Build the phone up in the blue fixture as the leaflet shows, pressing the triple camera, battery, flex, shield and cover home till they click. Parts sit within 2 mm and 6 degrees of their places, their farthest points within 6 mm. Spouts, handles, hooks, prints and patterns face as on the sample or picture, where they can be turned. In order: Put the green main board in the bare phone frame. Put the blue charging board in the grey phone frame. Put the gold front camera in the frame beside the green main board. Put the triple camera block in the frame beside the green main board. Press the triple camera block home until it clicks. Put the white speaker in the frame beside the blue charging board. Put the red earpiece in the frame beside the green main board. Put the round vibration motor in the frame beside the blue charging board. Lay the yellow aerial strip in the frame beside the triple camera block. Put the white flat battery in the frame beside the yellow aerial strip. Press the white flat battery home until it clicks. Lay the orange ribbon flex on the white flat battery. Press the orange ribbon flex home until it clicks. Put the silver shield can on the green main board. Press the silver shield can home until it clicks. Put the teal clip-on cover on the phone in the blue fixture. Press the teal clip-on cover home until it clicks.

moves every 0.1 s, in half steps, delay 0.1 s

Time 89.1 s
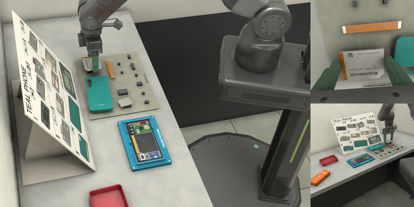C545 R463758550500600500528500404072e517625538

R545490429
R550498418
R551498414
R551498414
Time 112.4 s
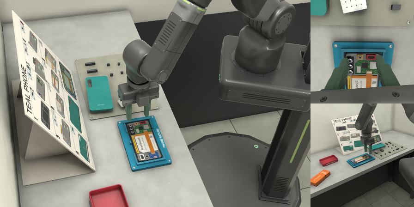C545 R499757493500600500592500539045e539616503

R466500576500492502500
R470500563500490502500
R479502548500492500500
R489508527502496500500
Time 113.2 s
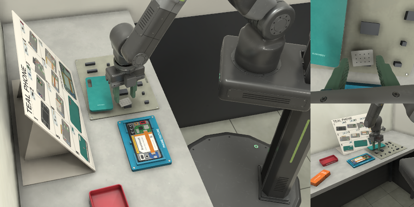C545 R491761510500600500588500547045e531618511

hold
hold
R502504500
R502508500
R502510500
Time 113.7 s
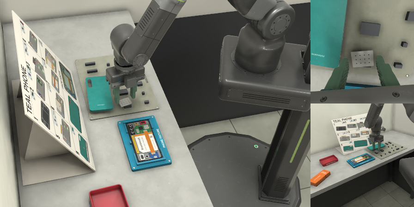C545 R491762510500600500588500547045e530619511

R504510500
R504510502
R502508502
hold
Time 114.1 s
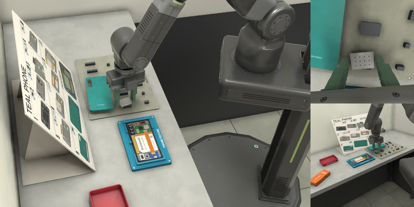C545 R491764510500600500588500547045e529620510

hold
hold
R502500502500500500497
hold
hold
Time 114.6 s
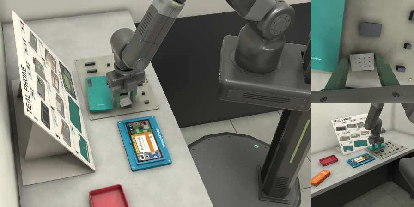C545 R491764510500600500588500547045e529621510

hold
R502498500500500500497
R502498500500500500497
R502498502500500500497
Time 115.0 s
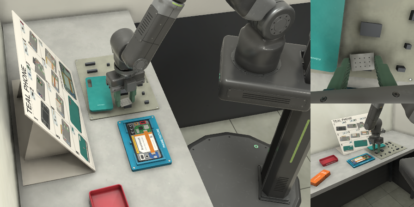C545 R491764510500600500588500547039e528621510

hold
R502498502500500500497
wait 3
R502488502
R502478500
R507470491500504500500
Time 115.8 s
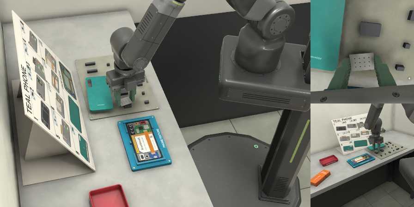C545 R491762510500600500588500547039e530619511

R514468478500508500500
R528476455500512500500
R541490433500514500500
R550498418500514500500
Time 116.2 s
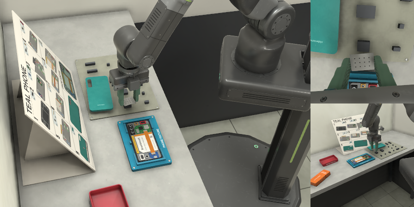C545 R495758503500600500591500541039e535616509

R551498414498514500500
R543502427498514500500
R533508448500514500500
R519516472
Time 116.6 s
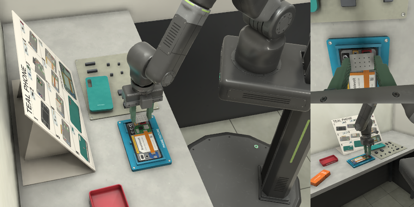C545 R506759484500600501596500530039e544616496

R507520491498504498500
R502518500
R500510502
hold
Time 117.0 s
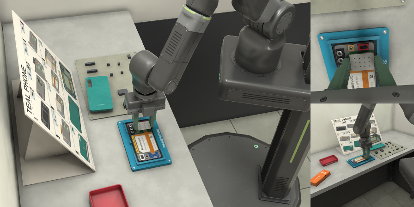C545 R507762483501600500596499528039e542619494

R502500502
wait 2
R502502502500500502500
R502504500
R502504500
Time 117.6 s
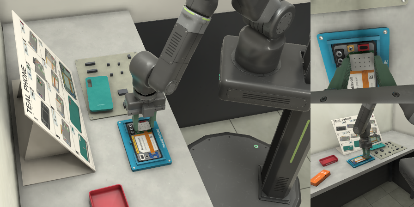C545 R507763483500600500596500528039e542619493

R502504502
R502502502
hold
hold
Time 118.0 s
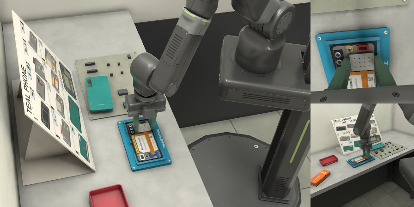C545 R507764483500600500596500528039e542620493

R502500502500500500504
hold
hold
hold
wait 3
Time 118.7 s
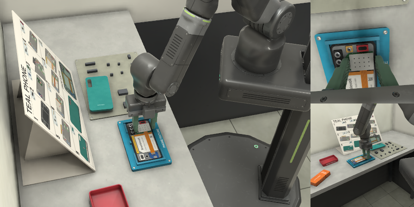C545 R507764483500600500596500528043e542620492

hold
R500496500
R500492500
R500488502
R502490502
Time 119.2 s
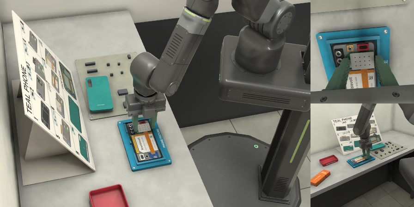C545 R507763483500600500596500528043e542619493

R502494502
hold
hold
R500498502500500500460
R500498502500500500460
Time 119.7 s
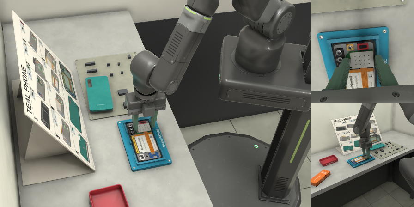C545 R507762483500600500596500528043e543619493

R502498502500500500460
R502498502500500500469
hold
hold
